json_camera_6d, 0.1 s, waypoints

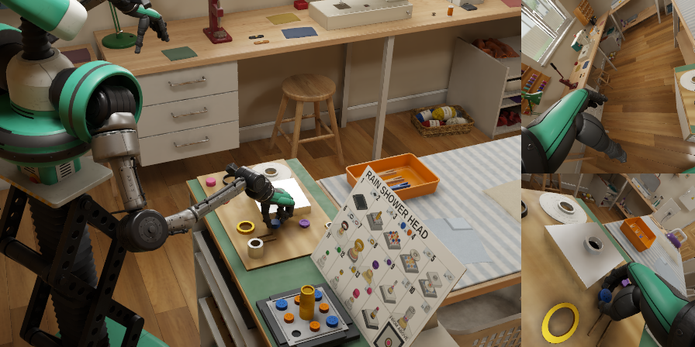R 40 134 1880, -1 83 55, 76 -35 55, 23, tips 15 27 125, 24 64 125, 7 66 126, -10 41 63, -21 39 57. L -327 -391 2000, 0 83 56, -61 44 -66, 96, tips 15 12 123, 21 -106 124, 4 -106 125, -13 -107 122, -28 -104 102. Base. Camera 1189, 0 -83 -56
{"right": {"position": [0.040, 0.134, 1.880], "rotation": [-0.654, -0.422, 0.628, 0.756, -0.353, 0.551], "gripper": 0.023, "thumb": [0.015, 0.027, 0.125], "index": [0.024, 0.064, 0.125], "middle": [0.007, 0.066, 0.126], "ring": [-0.010, 0.041, 0.063], "little": [-0.021, 0.039, 0.057]}, "left": {"position": [-0.327, -0.391, 2.000], "rotation": [0.795, 0.338, -0.504, -0.607, 0.440, -0.662], "gripper": 0.096, "thumb": [0.015, 0.012, 0.123], "index": [0.021, -0.106, 0.124], "middle": [0.004, -0.106, 0.125], "ring": [-0.013, -0.107, 0.122], "little": [-0.028, -0.104, 0.102]}, "base": [0.000, 0.000, 0.000]}

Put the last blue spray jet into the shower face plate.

{"right": {"position": [0.046, 0.123, 1.814], "rotation": [-0.534, -0.471, 0.702, 0.845, -0.287, 0.450], "gripper": 0.008, "thumb": [0.016, 0.034, 0.123], "index": [0.024, 0.062, 0.125], "middle": [0.007, 0.062, 0.125], "ring": [-0.010, 0.041, 0.061], "little": [-0.021, 0.040, 0.054]}, "left": {"position": [-0.327, -0.391, 2.000], "rotation": [0.796, 0.336, -0.504, -0.606, 0.442, -0.662], "gripper": 0.096, "thumb": [0.015, 0.012, 0.123], "index": [0.021, -0.106, 0.124], "middle": [0.004, -0.106, 0.125], "ring": [-0.013, -0.107, 0.122], "little": [-0.028, -0.104, 0.102]}, "base": [0.000, 0.000, 0.000]}
